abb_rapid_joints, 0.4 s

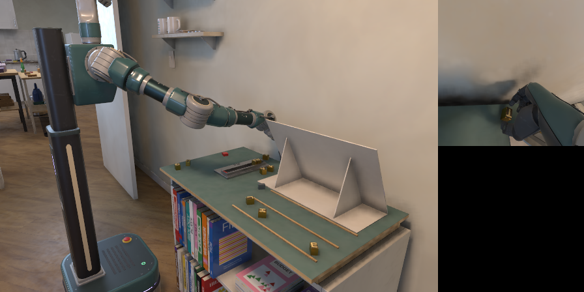R joints 52 44 -54 49 31 -47 50, 686 -478 88, 5 -9 -100, 82 -57 9, 22, tips 15 21 124, 15 73 125, 7 43 74, -10 40 66, -22 39 59. Torso joints 653. Base. Camera -264 -1264 569, 55 77 -32, 81 -59 -1
MoveAbsJ [51.7,43.8,-54.2,49.1,31.4,-47.1,50.1], vmax, fine, tool0;
g_MoveTo 21.9;
Set_thumb [15.0,20.9,124.4];
Set_index [15.1,72.6,125.2];
Set_middle [6.7,43.1,73.7];
Set_ring [-9.9,40.4,65.9];
Set_little [-21.6,39.0,59.4];
Set_torso [652.8];
Set_base [0.0,0.0,0.0];

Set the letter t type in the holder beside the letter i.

MoveAbsJ [51.6,43.3,-54.2,48.0,31.0,-46.3,50.1], vmax, fine, tool0;
g_MoveTo 21.8;
Set_thumb [15.1,21.1,124.4];
Set_index [15.0,72.4,125.2];
Set_middle [6.7,43.6,73.5];
Set_ring [-10.0,40.2,65.1];
Set_little [-21.4,38.9,59.4];
